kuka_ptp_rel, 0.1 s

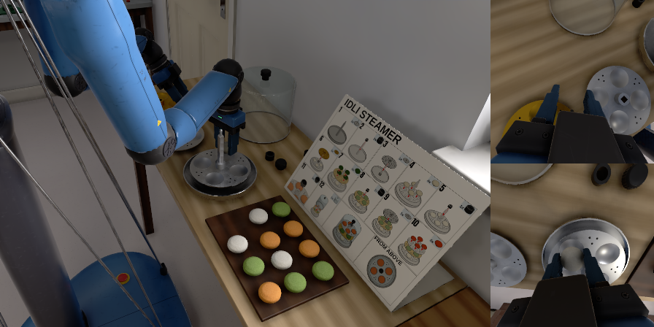R joints -36 11 86 0 -98 16, 426 35 69, 0 -1 -100, 34 -94 0, 40. L joints 39 -9 103 33 -86 -77, 411 331 70, 44 -34 -83, -61 -79 0, 46. Torso joints 731. Base. Camera 16 -785 744, 39 68 -63, 88 -47 5

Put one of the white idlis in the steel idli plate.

R: PTP_REL {A1 -0.02, A2 0.03, A3 -0.04, A4 0.03, A5 0.06, A6 0.10}
R: GRIP(38.8)
L: PTP_REL {A1 3.55, A2 1.22, A3 -1.15, A4 -0.51, A5 -2.33, A6 -3.37}
